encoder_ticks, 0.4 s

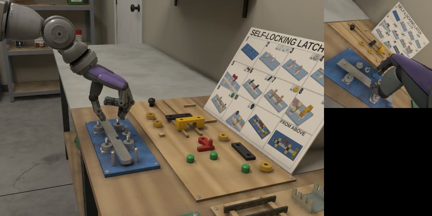R joints -63 75 4 -3 -38 -1, 309 521 75, 6 -3 -100, 43 90 0, 31, tips 15 24 122, 23 70 123, 6 71 123, -9 31 77, -18 32 67. Torso joints 705. Base. Camera 907 59 376, -64 68 -35, 72 69 3
1331,2907,4,2012,1611,2036,31,15,24,122,23,70,123,6,71,123,-9,31,77,-18,32,67,705,0,0,2048

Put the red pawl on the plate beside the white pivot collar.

1331,2906,6,2011,1612,2037,31,15,24,122,23,70,123,6,71,122,-9,31,77,-18,32,71,705,4,9,2048
